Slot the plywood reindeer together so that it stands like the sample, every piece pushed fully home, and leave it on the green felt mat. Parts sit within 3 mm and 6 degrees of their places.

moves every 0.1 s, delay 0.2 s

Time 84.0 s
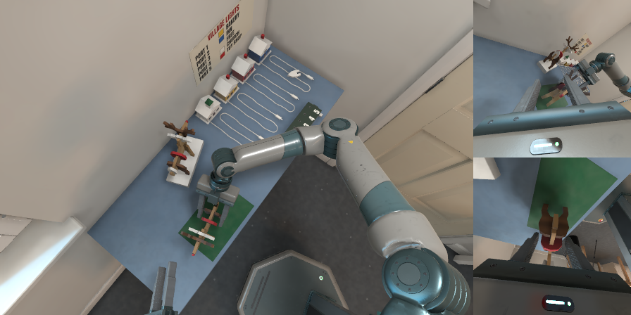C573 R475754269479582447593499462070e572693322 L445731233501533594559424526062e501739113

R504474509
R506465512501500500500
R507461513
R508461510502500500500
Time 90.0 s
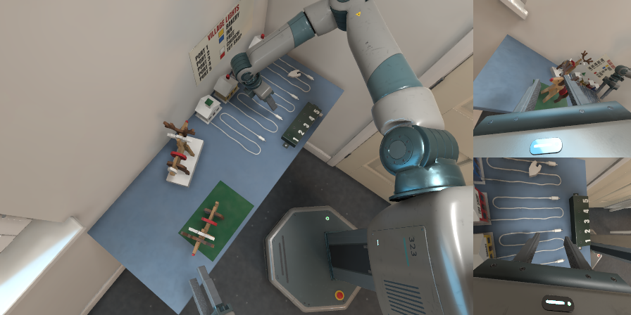C573 R531755386541591504559477423064e574648398 L467732227454535582541427554062e574739148

R537511556514512490500
R537511555515512490500
R537511555514511490500
R536511553514511491500
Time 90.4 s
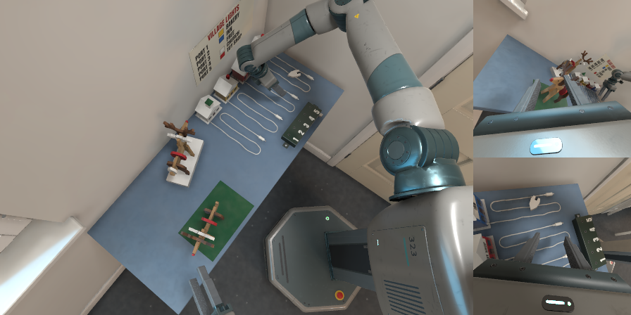C573 R543760406553584511544484412064e574649398 L467732227454535582541427554062e574739148

R533510548513509492500
R528508541511508493500
R522505533509507494500
R518504525507505495500
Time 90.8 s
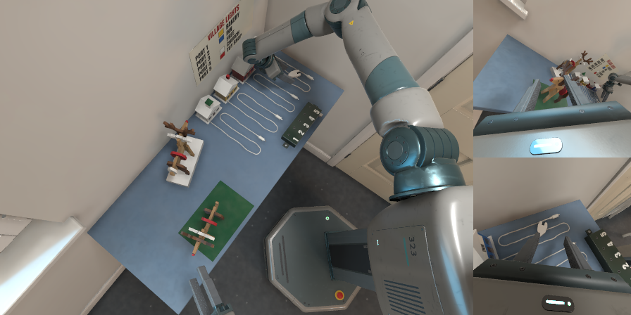C573 R555764424563576516531494405064e574655397 L467732227454535582541427554062e574739148

R511502515505503497500
R506501507
hold
hold
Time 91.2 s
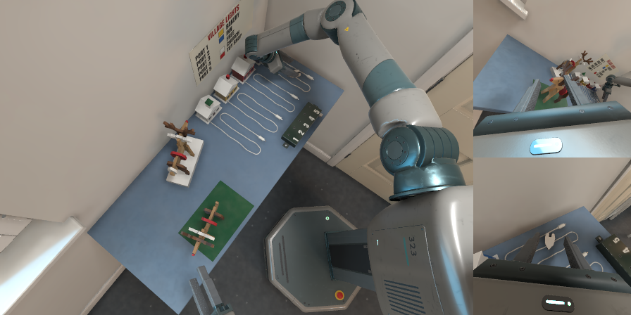C573 R560766432568571517525499403064e572660396 L467732227454535582541427554062e574739148

hold
R507509501500500500494
R513519503500500500490
R517526504
R516525504501499501500
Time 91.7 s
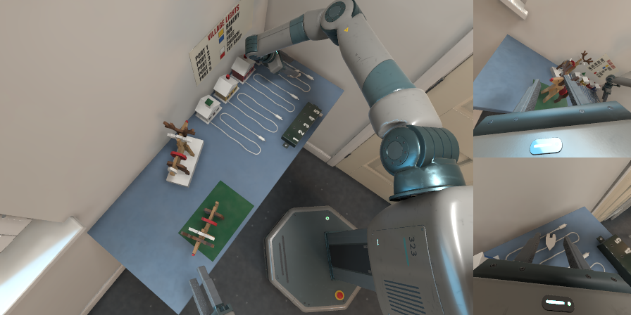C573 R561766433568571518525500403058e572661396 L467732227454535582541427554062e574739148

R513521503
R511516502e497509497
hold
R503503500
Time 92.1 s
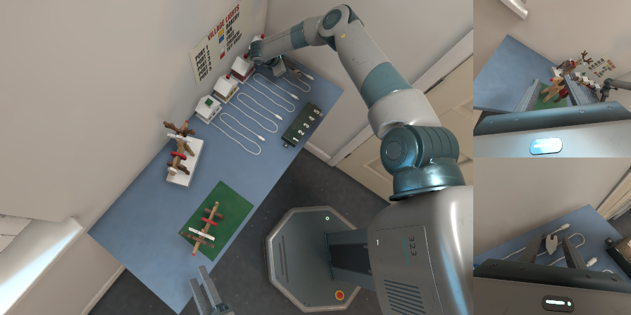C573 R566775435568571518525500403054e573666394 L467732227454535582541427554062e574739148

hold
R501499500500500500460
R501499500500500500460
R501498500500500500460
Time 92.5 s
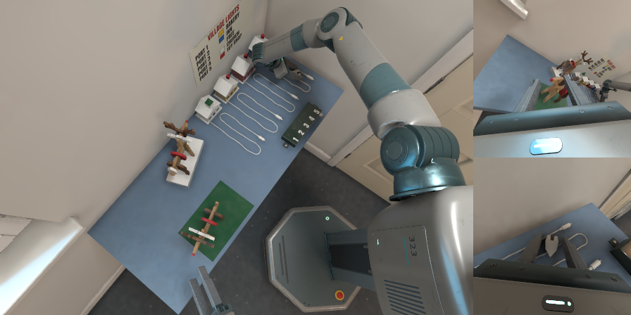C573 R567778435568571518526500403054e572667394 L467732227454535582541427554062e574739148

R501498499500500500490
R501498499500500500490
R501499499500500500490
R501499499
hold
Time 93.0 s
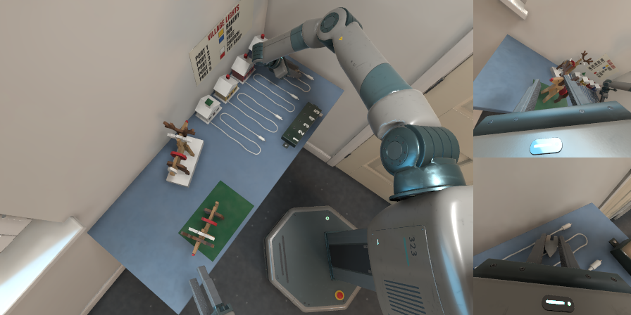C573 R567778435568571518526500403032e572667394 L467732227454535582541427554062e574739148

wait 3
R501487498
R499475496500499501500
R494464487497498502500
R488463474494496503500
R480469459491494504500
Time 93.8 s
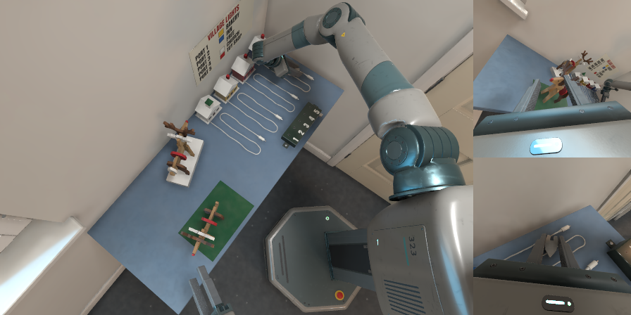C573 R567773434568571519526501404032e573664395 L467732227454535582541427554062e574739148

R475477449489493505500
R472483443487492506500
R471486441486491507500
R470486441486491507500
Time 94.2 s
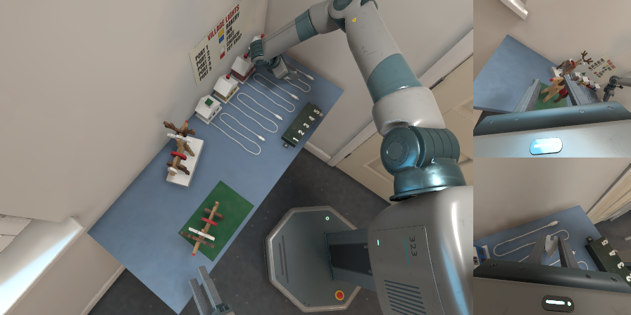C573 R560764421563576517534493406032e576651398 L467732227454535582541427554062e574739148

R470487441486491507500
R470486440486492507500
R470487440486491507500
R469487440487491508500
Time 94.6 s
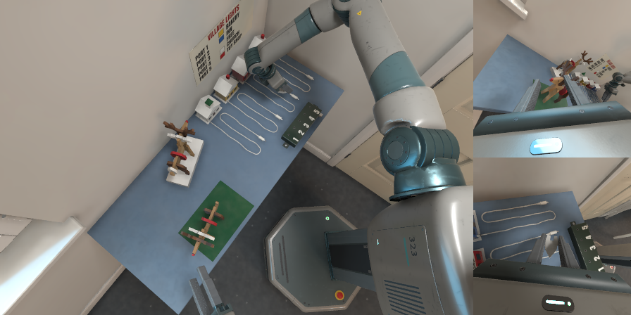C573 R550759402555583511545482413032e576646399 L467732227454535582541427554062e574739148

R469487440487491509500
R468488440487492511500
R467488441487492512500
R467489440487492513500
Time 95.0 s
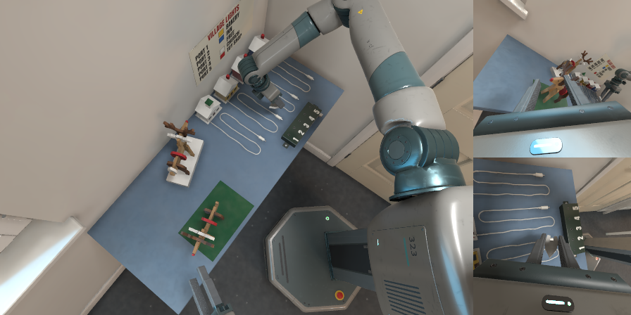C573 R539755382545589503557474422032e575646398 L467732227454535582541427554062e574739148

R466489440487492514500
R466489440487492514500
R466488441487492514500
R466488441487492514500
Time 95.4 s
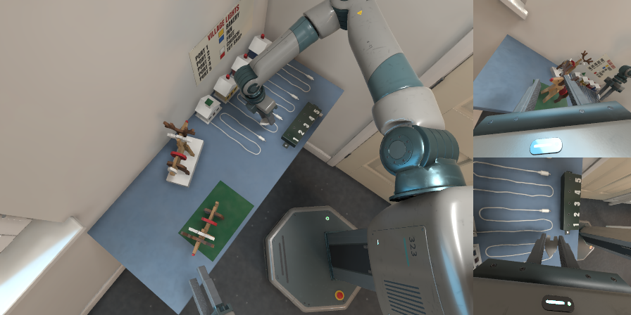C573 R527751361532595494568473432032e574647398 L467732227454535582541427554062e574739148

R466488441487492514500
R466488439486493515500
R466488439486494515500
R465488439485495516500
